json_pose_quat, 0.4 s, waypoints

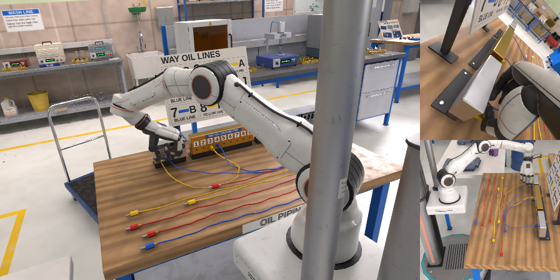R 701 157 47, -4 0 -100, -8 -100 0, 3, tips 23 49 154, 25 86 157, 9 61 101, -14 58 87, -31 57 79. Base. Camera -312 472 590, 82 -41 -41, -47 -88 -6
{"arm": {"position": [0.701, 0.157, 0.047], "rotation": [0.001, -0.999, 0.038, 0.018], "gripper": 0.003, "thumb": [0.023, 0.049, 0.154], "index": [0.025, 0.086, 0.157], "middle": [0.009, 0.061, 0.101], "ring": [-0.014, 0.058, 0.087], "little": [-0.031, 0.057, 0.079]}, "base": [0.000, 0.000, 0.000]}

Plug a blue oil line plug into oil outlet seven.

{"arm": {"position": [0.684, 0.153, 0.055], "rotation": [0.000, -0.999, 0.043, 0.018], "thumb": [0.025, 0.049, 0.154], "index": [0.025, 0.084, 0.156], "middle": [0.008, 0.062, 0.105], "ring": [-0.014, 0.056, 0.092], "little": [-0.030, 0.056, 0.085]}}
